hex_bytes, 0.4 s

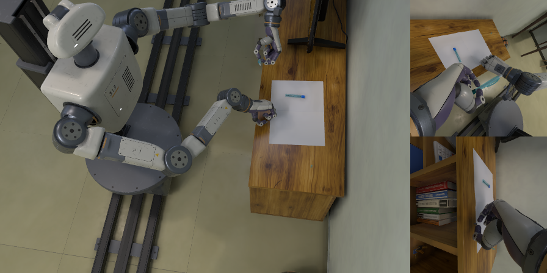R 87 1407 755, 34 82 -47, 81 0 58, 1, tips 17 35 106, 18 59 108, 7 44 74, -10 41 66, -21 40 59. L 61 1256 945, -73 43 -53, -68 -53 50, 0, tips 18 -35 107, 19 -55 108, 6 -45 62, -10 -43 56, -22 -42 51. Base. Camera 1856, -10 89 45, 99 12 0

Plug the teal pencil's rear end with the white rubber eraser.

80980380D800800800FFF8008198008007DA801800800800800800800800800800800800800800800800FF0800800800800800800800800800800800800800800800800800800
